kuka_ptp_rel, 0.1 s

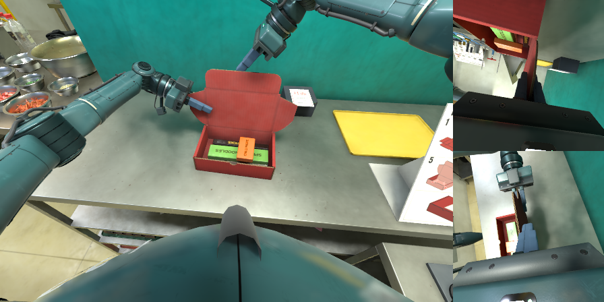R joints 103 18 -100 57 -50 67 -50, 606 -14 261, 7 58 -81, 99 -12 1, 0. L joints 70 23 -66 41 131 -81 -90, 596 83 137, -12 -90 -42, 99 -13 -1, 8. Torso joints 393. Base. Head 3 49. Camera 107 4 498, 65 3 -76, 5 -100 0

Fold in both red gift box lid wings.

R: PTP_REL {A1 -0.01, A2 -0.03, A3 0.00, A4 -0.05, A5 0.01, A6 0.02, A7 -0.02}
R: GRIP(0.2)
L: PTP_REL {A1 0.01, A2 -0.03, A3 0.00, A4 -0.07, A5 0.01, A6 -0.02, A7 -0.03}
L: GRIP(0.3)
